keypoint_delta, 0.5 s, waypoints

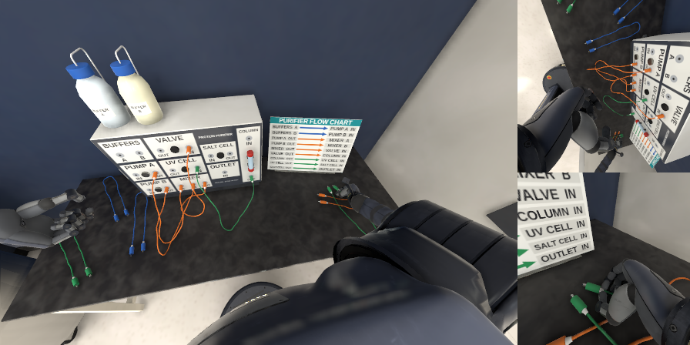R 418 766 484, -32 85 43, 80 0 60, 0, tips 18 35 106, 19 53 108, 7 44 74, -10 40 66, -21 39 59. L -387 357 193, 72 26 64, 26 -96 11, 21, tips 16 -22 107, 17 -72 108, 7 -43 74, -10 -40 66, -21 -39 59. Base. Head -26 52. Camera 762, 0 78 62, 100 0 0

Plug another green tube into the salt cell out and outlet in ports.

R500484500500499500500499500t500505498i501495498m500500495r500500495l501501496 L501500501500500499500500499t500500500i500500500m500500500r500500500l499500500 B500500500
